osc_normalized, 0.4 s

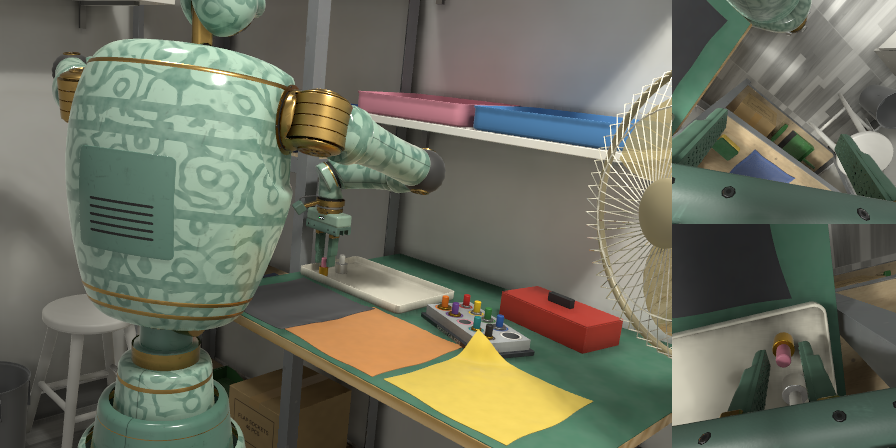R 490 -134 45, -1 1 -100, 47 88 1, 31. L 341 169 232, 0 0 -100, 0 100 0, 110. Base. Camera -1096 -669 519, 93 30 -22, 33 -94 8

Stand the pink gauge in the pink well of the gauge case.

[0.003, 0.001, 0.002, 0.000, 0.000, 0.000, 1.00, 0.000, 0.000, 0.000, 0.000, 0.000, 0.000, -1.00, 0.000, 0.000, 0.000]
